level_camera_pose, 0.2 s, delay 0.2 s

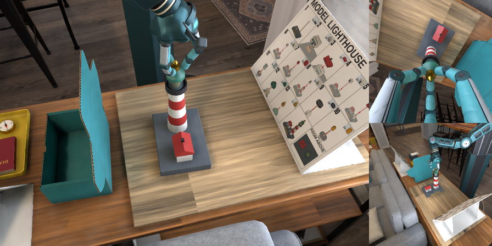R -24 514 556, 1 100 0, -100 1 -10, 23, tips 0 -20 152, 17 10 152, -17 10 152. Base. Camera 792, 0 80 60, 100 1 0
R494628389501600500400501490023t500500500i500500500m500500500 B500500500

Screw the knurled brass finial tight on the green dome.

R494628389500600500400500494014t500505500i496498500m504498500
